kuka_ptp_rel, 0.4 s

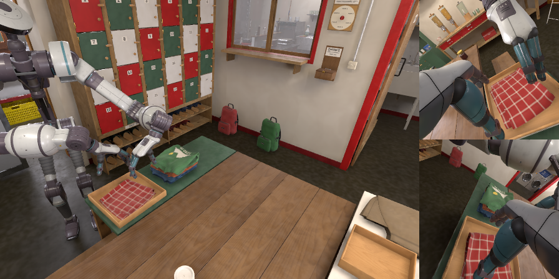R joints 84 6 -84 80 88 -57 -34, 602 299 166, 0 1 -100, -19 98 1, 119, tips 21 -13 152, 30 129 154, 5 130 155. L joints 46 41 -7 82 76 -91 -58, 707 431 188, 1 -3 -100, -43 90 -3, 115, tips 21 10 153, 30 -126 155, 5 -126 154. Torso joints 525. Base. Camera 1681 268 902, -76 41 -51, 47 88 2

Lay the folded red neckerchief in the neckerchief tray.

R: PTP_REL {A1 1.72, A2 4.73, A3 1.65, A4 5.87, A5 -1.36, A6 -0.70, A7 6.42}
L: PTP_REL {A1 0.12, A2 1.37, A3 1.41, A4 3.45, A5 0.05, A6 -0.63, A7 5.11}
L: GRIP(118.7)
L: SET_thumb({thumb_x 0.0, thumb_y 1.3, thumb_z -0.5})
L: SET_index({index_x 0.4, index_y -1.8, index_z -0.6})
L: SET_middle({middle_x 0.0, middle_y -1.2, middle_z 0.0})
